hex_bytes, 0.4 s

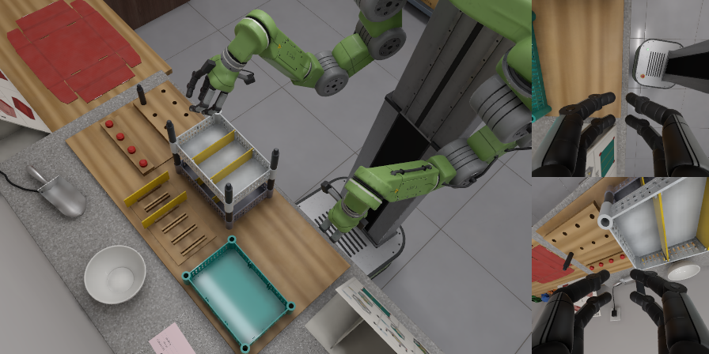R -114 922 714, -55 82 -16, 27 -1 -96, 28, tips 18 -22 146, 18 22 147, -18 22 147, -18 -21 146. L 250 1052 430, -5 100 5, 75 0 67, 14, tips 18 15 146, 18 -15 146, -18 -15 146, -18 15 147. Base. Camera 1184, 6 88 48, 100 -6 0

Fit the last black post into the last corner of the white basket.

6B145FAF68CE7F5931C808008008008008008008008008008008008008047FB802800800800E47800800800800800800800800800800800800800800800
